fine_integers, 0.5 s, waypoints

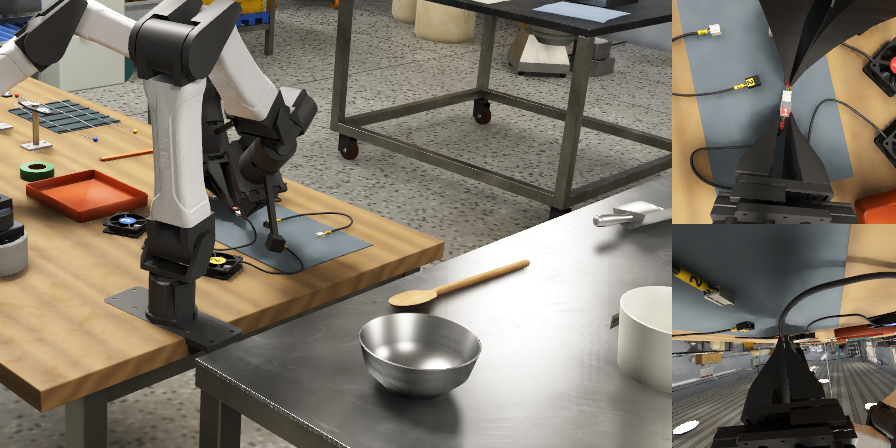R 359 -173 34, 35 69 -63, -91 41 -7, 3. L 382 -126 32, -22 -52 -83, -87 49 -8, 12. Camera -933 -1249 682, 76 53 -37, 59 -80 7
35907,-17271,3359,-12869,19236,5289,308,38236,-12597,3184,12962,-22792,4930,1151

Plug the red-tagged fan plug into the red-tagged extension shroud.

35823,-17099,3555,-12533,19976,4645,0,38257,-12627,3237,12991,-22755,4879,151
